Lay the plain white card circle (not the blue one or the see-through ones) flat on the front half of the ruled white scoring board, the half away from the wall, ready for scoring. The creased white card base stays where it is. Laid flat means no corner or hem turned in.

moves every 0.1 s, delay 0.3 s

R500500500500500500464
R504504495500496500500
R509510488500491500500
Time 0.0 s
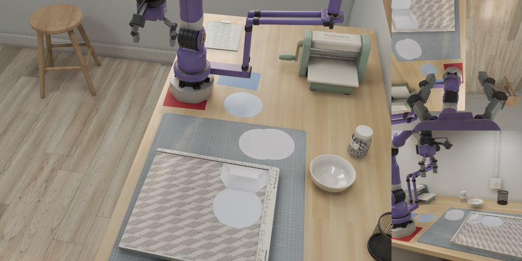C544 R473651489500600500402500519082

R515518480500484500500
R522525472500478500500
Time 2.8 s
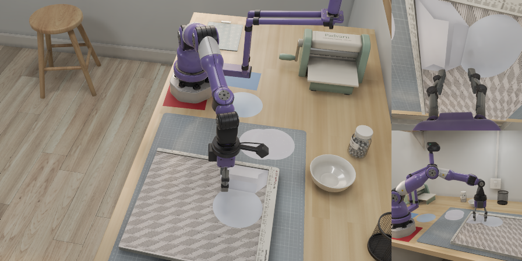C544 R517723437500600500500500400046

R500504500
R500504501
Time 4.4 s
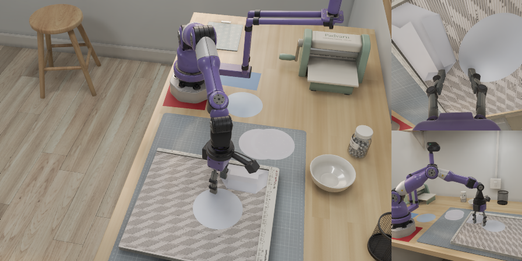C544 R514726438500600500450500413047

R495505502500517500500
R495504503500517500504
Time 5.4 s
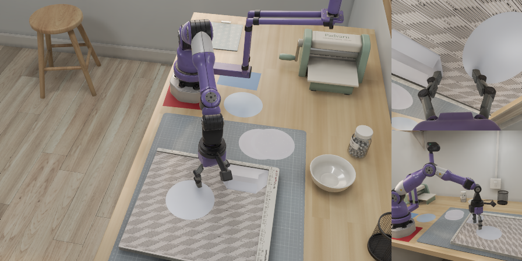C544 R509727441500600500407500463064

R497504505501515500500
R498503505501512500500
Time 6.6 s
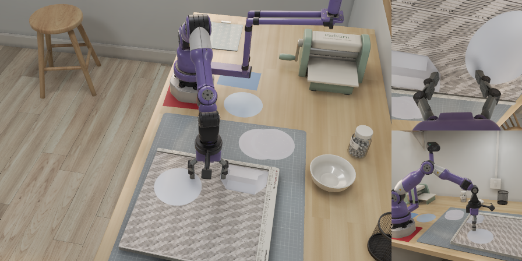C544 R507728444500600500400500501072

R498454511
R498452517
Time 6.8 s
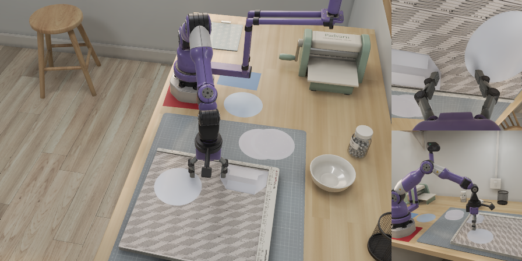C544 R507725445500600500400500501071

R498456522
R498466522
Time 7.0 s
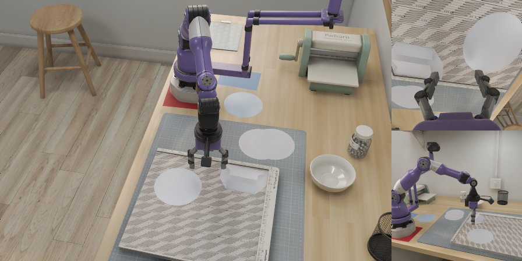C544 R506716447500600500400500501071

R498478519
R499489511
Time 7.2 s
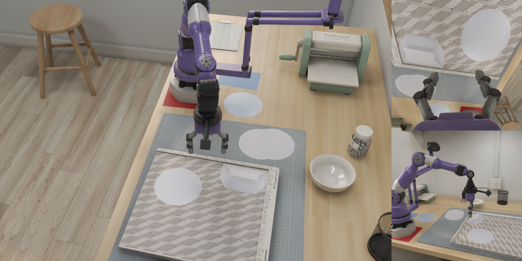C544 R506706451500600499400500501078

hold
hold
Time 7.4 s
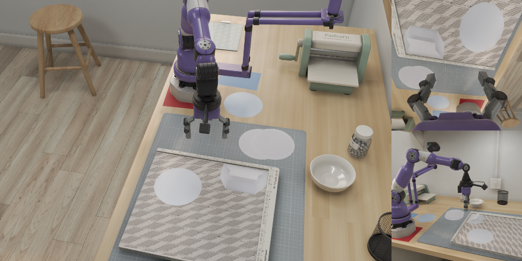C544 R505699455500600499400500501081

hold
hold
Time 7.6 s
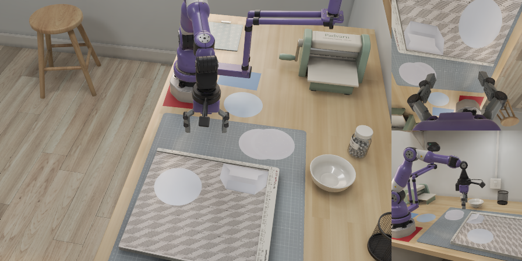C544 R505697457500600499400500501081

hold
hold
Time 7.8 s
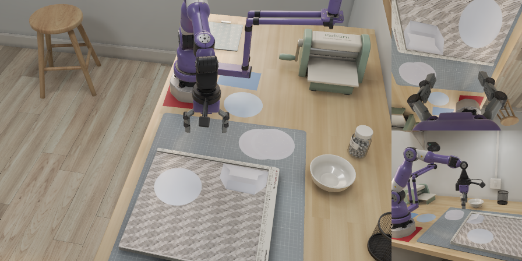C544 R505697457500600500400500501081

hold
hold
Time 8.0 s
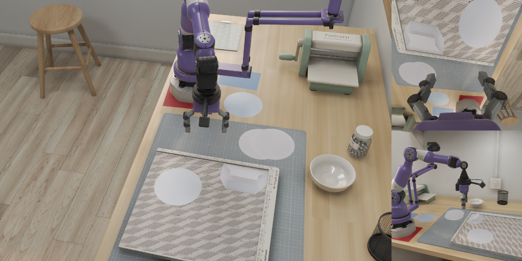C544 R505697457500600500400500501081

hold
hold
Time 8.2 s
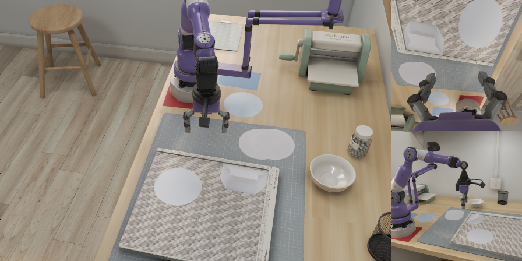C544 R505697457500600500400500501081

hold
hold
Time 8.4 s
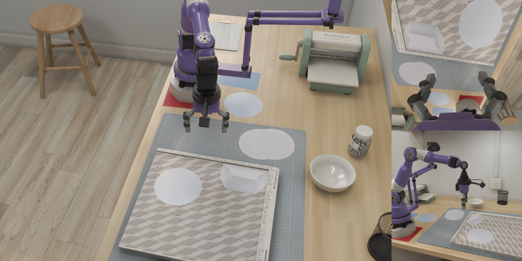C544 R505697457500600500400500501081

done
